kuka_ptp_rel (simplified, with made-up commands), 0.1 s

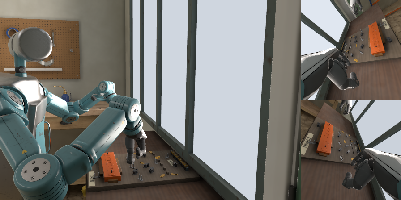R joints 50 55 -25 117 81 -83 -11, 465 -240 127, 0 0 -100, 58 82 0, 15, tips 17 26 106, 17 68 107, 6 43 74. L joints 47 50 -20 116 79 -88 -12, 467 240 127, -1 0 -100, -57 82 0, 15, tips 17 -25 106, 17 -68 108, 6 -43 74. Torso joints 267. Base. Camera 310 -1067 445, 24 96 -13, 97 -24 1

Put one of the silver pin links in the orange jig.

R: PTP_REL {A1 0.16, A2 0.42, A3 0.72, A4 0.88, A5 0.42, A6 -0.30, A7 0.49}
L: PTP_REL {A1 0.60, A2 0.59, A3 0.10, A4 0.70, A5 0.58, A6 0.02, A7 0.57}
L: GRIP(15.5)
SET_torso({t1 -9.0})
